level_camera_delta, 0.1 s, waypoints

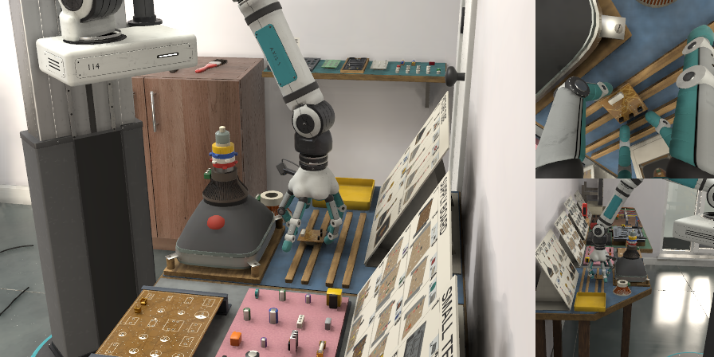R 83 674 1400, 0 100 0, 97 0 -22, 69, tips 0 -42 146, 111 -36 131, 25 35 146, -25 35 146, -113 -36 129. Base. Camera 710, -1 37 93, 100 2 0

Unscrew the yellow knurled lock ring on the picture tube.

R500496500500500500497t500502500i502499498m498498500r502498500l499500500 B501500500
